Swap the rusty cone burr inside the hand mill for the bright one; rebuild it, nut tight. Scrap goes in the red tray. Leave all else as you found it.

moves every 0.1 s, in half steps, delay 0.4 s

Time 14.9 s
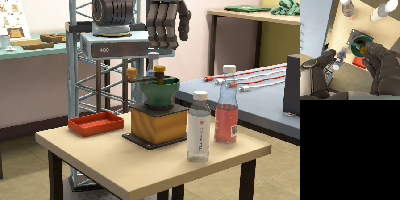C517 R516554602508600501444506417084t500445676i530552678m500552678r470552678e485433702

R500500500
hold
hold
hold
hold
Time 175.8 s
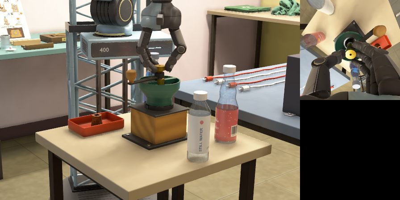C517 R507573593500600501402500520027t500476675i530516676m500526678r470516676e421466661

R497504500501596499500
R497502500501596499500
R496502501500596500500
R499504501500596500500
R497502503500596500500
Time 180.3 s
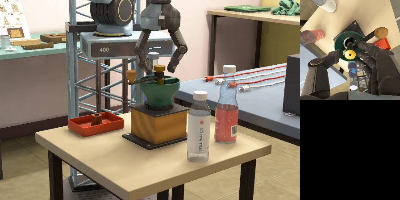C517 R507574594500600500400500496041t500467675i530531678m500531678r470530678e410481654

R500500500499410501500
R500500500499410501500e488544484
R500500500500412500500
R500500500500412500500
R500500500499414501500
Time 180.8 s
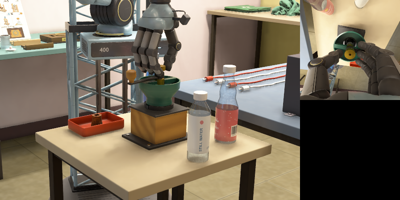C517 R507574594500600500435500424041t500467675i530531678m500531678r470530678e406492650

R500502500499414501500
R500500500499414501500
R500500500500418503500e496536487
R500500500500430503500
R500500500500446500500
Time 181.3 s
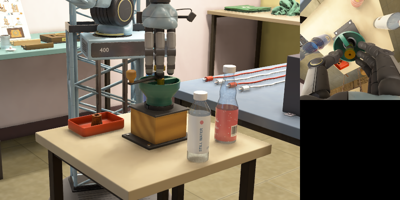C517 R507574594500600500510500400041t500467675i530531678m500531678r470530678e403502646

R500500500500472500500
hold
hold
R500500500500500500500
hold
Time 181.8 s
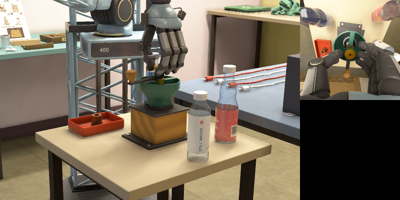C517 R507574593500600500570500428041t500467675i530531678m500531678r470530678e402510643

hold
R500498500500502500500t500502500i500498500m500498500r500498500
R500498500500504500500t500505500i500495500m500494500r500495500
R500500500500506500500t500508500i500491500m500491500r500491500
R500500500500510500500t500511500i500490500m500489500r500490500
R499500501500514500500t500502500i500499500m500499500r500499500
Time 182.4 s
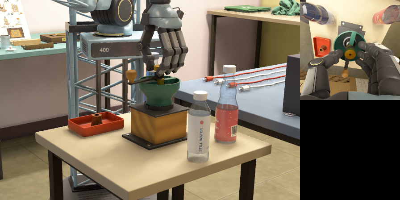C517 R507574593500600500572500431041t500467675i530531678m500531678r470530678e402510643

R499500501500522500500t500503499i500501500m500499499r500501500
R500500500500536500500t500507497i500500499m500496498r500500499
R500500500501554499500t500508497i500497499m500494498r500498499
R500498500501570499500t500510497i500495499m500491498r500495499
R500498500500582500500
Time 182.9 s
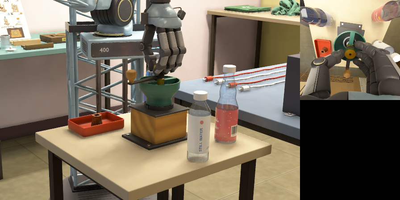C517 R507574594500600500566500425029t500473676i530522678m500526679r470522678e402509644

R501498499500586500500i500497499e507468510
R501498499501586499500t500510497m500491498r500498500
R500498497501588499500i500498500r500498500
R500498497500588500500
R500498497500588500500i500499500
